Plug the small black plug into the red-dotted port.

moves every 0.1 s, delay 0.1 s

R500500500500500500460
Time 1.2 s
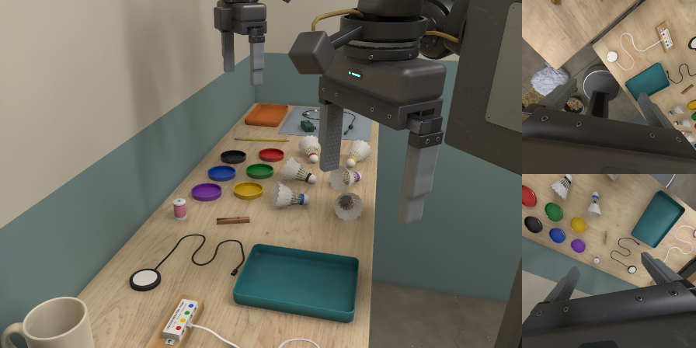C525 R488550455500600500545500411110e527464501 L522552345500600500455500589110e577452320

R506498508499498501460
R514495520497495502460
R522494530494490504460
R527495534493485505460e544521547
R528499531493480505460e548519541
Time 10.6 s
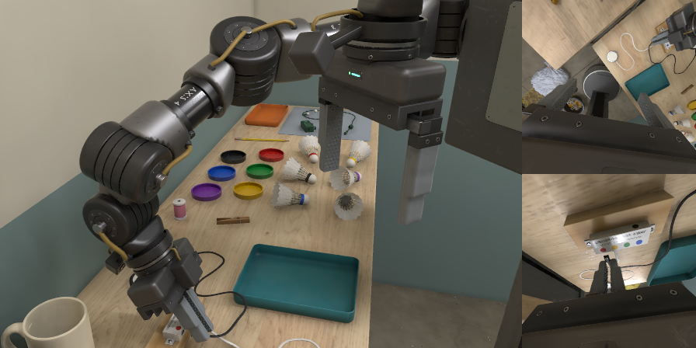C525 R477622368546588489524500597007e490535413 L522553345500600500455500589110e577452320

hold
hold
hold
R499500500
R497500501
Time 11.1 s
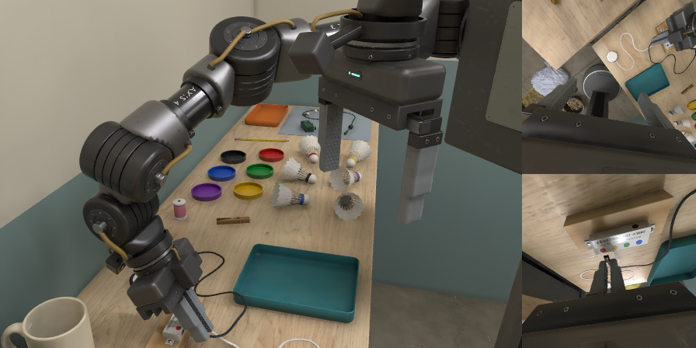C525 R476622368546588489525500597007e490535414 L522553345500600500455500589110e577452320

R496500502499500499500
R495500502
R494500501
R495500501
R496500501
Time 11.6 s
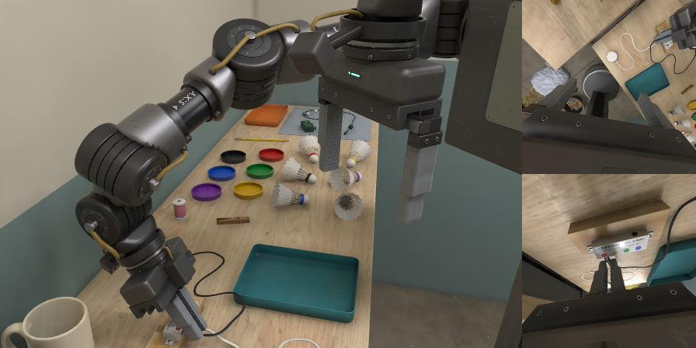C525 R474622369547588488525500597007e491535412 L522553345500600500455500589110e577452320

R497500501
R497500501
R496500501
R495500501
R494500501 L500500500
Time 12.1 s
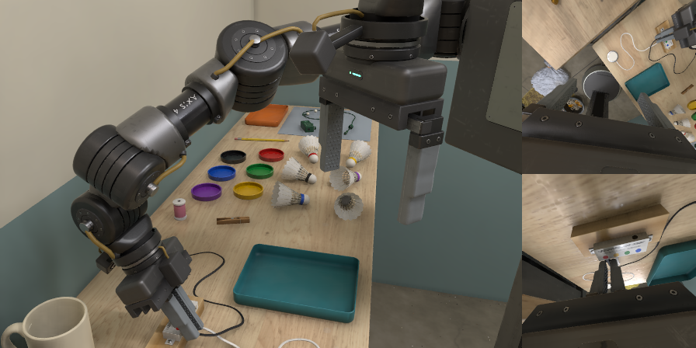C525 R473622369547587488525500597007e492536410 L522552345500600500455500589110e577452320

R494500502
R493500502
R492500502
R491500502
R490500503
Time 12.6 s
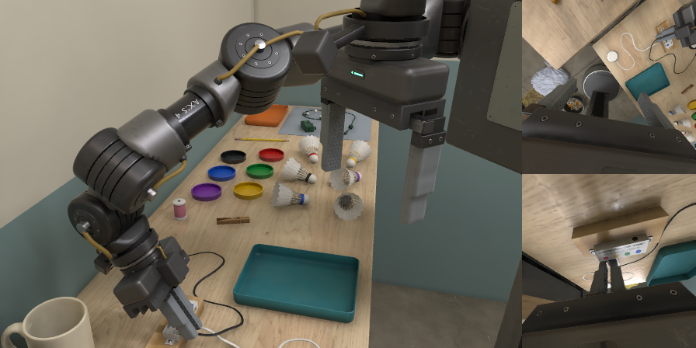C525 R472622369548587488524500597007e493537408 L522552345500600500455500589110e577452320

R490500503
R499501500500500500500
R500500500500500501500
hold
hold
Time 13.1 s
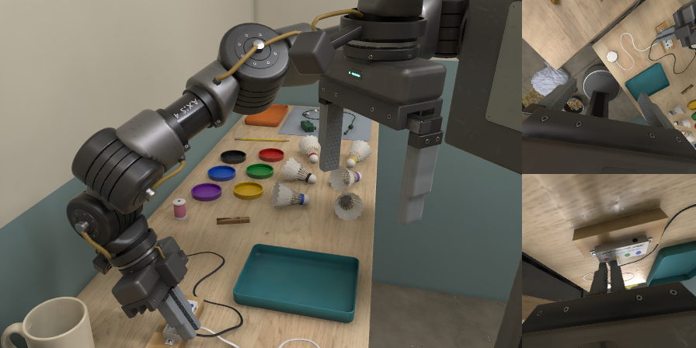C525 R472622369548587487525500597007e493537408 L522553345500600500455500589110e577452320

R499500501
hold
R499500501500500501510
R499500501500500501505
hold
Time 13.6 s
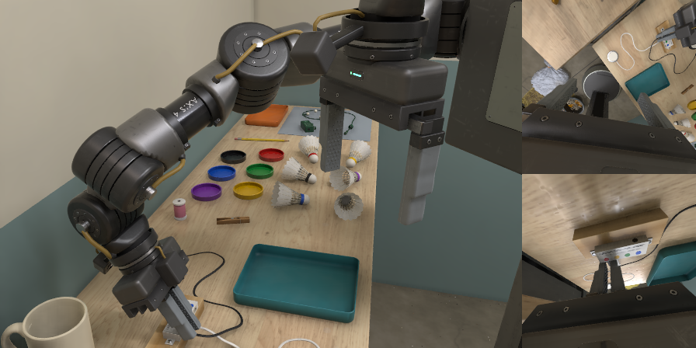C525 R472623369547587487525501597007e492536409 L522552345500600500455500589110e577452320

hold
R499500502
R502500500
R504500499
R505500499
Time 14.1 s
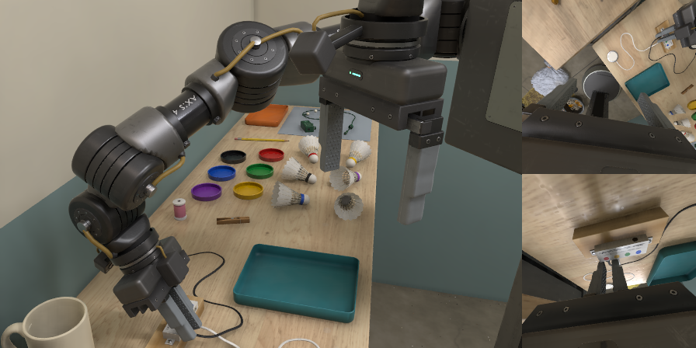C525 R472622369547587487525501597012e492536409 L522553345500600500455500589110e577452320

hold
hold
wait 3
R500500500500500500495
hold
hold
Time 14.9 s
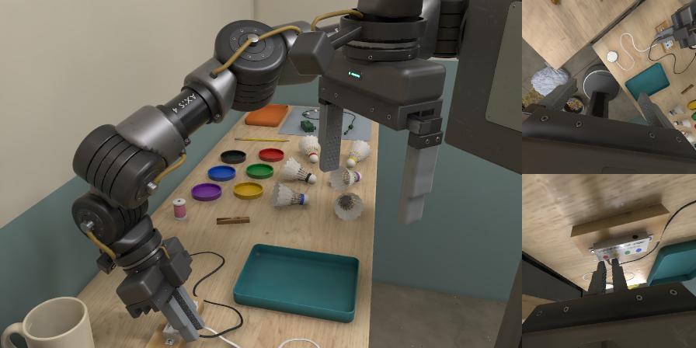C525 R473622369547588488525501597012e492536410 L522553345500600500455500589110e577452320

hold
hold
R498500501
R497500501
R497499501
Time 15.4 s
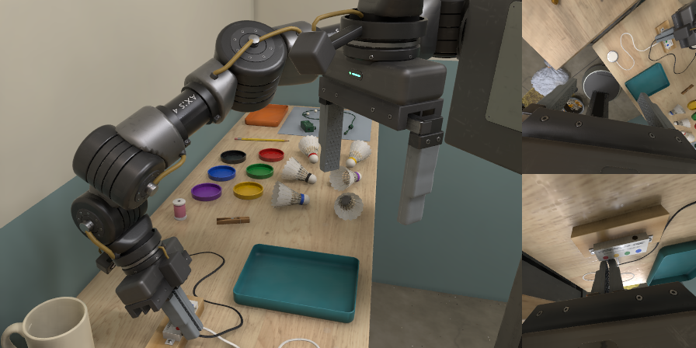C525 R473622369547587488525501597004e492536410 L522552345500600500455500589110e577452320

R495499501
R494500502
R493500502
R493500502
R499500500500500500500
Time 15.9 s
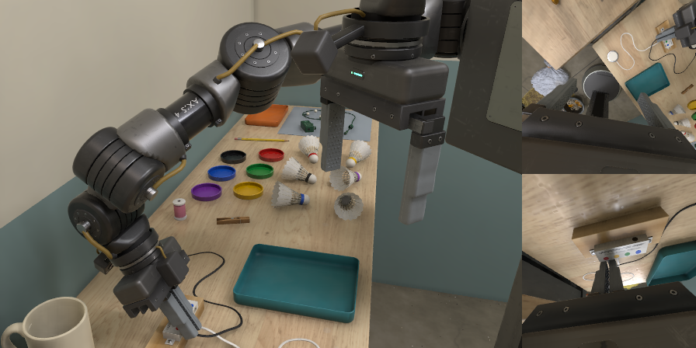C525 R472622369548587488524500597004e493536408 L522552345500600500455500589110e577452320

R499500500500500501500
hold
hold
hold
hold
